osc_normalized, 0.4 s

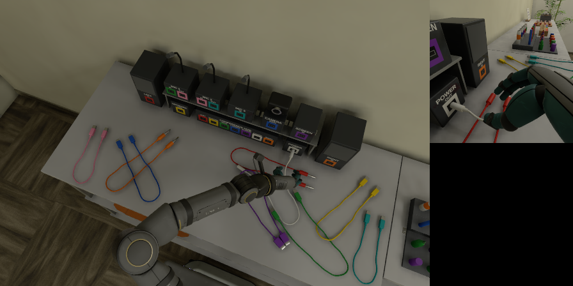R 552 -70 79, 71 0 -70, 0 -100 0, 32, tips 13 17 104, 20 62 105, 6 62 105. Base. Camera 164 9 1000, 39 17 -91, 37 -93 -1

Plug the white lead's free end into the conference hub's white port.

[-0.005, -0.002, 0.003, 0.000, 0.000, 0.000, 0.21, 0.000, 0.000, 0.000, 0.000, 0.000, 0.000, 0.000, 0.000, 0.000, 0.000, 0.000, 0.000]
